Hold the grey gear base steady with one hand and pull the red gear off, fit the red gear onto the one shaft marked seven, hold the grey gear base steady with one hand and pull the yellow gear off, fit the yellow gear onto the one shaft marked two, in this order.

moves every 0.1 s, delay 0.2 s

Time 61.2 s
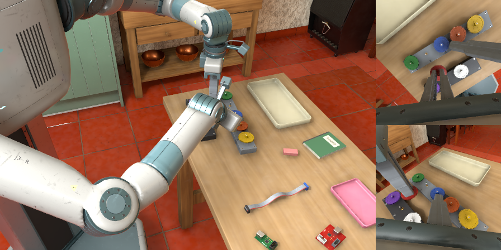C542 R534675451538564567576520438000e459635336 L518672466501600501489501401009e474615537

R495489494509512494500 L489506497
R497494498507509496500 L495506498500494500500
R499497500504506497500
L499502500500499500500
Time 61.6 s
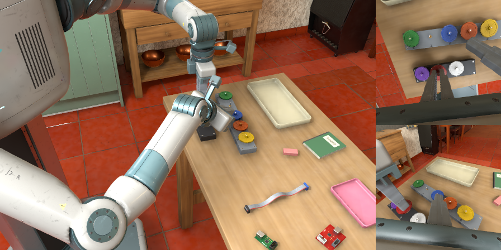C542 R531669447549556567569522431000e452643332 L509674463500600501523501403009e473613539

L499500500
hold
hold
hold
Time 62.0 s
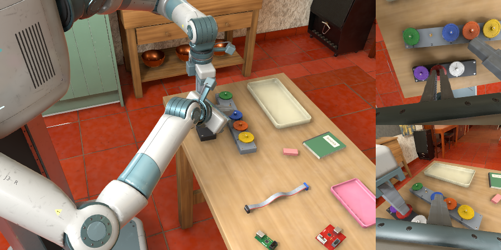C542 R531668447554553566566522428000e449647333 L509675463500600501525501403009e473613538

hold
hold
hold
L498499499
R499500500
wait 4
L499500499
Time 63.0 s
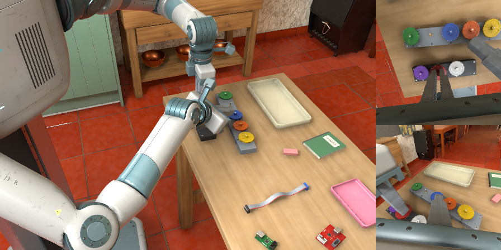C542 R531668447554552566566522428000e448647333 L509675463500600501525501403009e473613538

L499501499
L499502499
L499503500
L499504500
L499504500
L499504500
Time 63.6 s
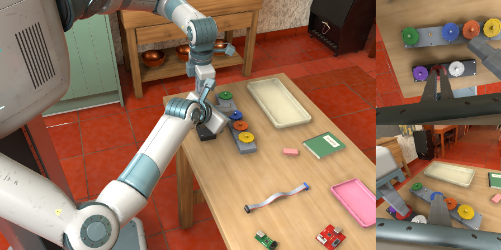C542 R531668447554552566566522428000e448647333 L509676463500600501525501403009e473614538

hold
hold
hold
L499504500
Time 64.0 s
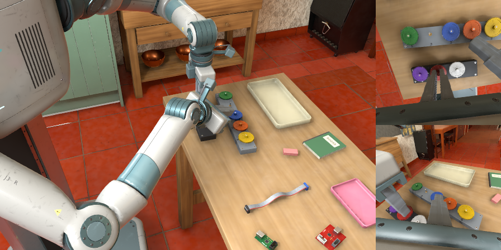C542 R531668447554552566566522428000e448647333 L509677463500600501525501403009e472614538

L499507500
L499509500
L499511499
L499512499
L499513500
